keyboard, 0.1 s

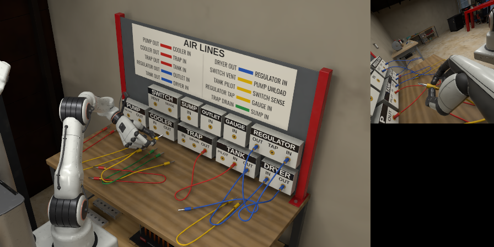R -131 1050 1532, 84 53 8, 9 0 -100, 0, tips 24 52 154, 26 81 156, 9 64 89, -14 61 79, -31 60 72. Base. Camera 1251, 0 53 85, 100 0 0

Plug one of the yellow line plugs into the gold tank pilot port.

> a10 r21 w1 q2 l5
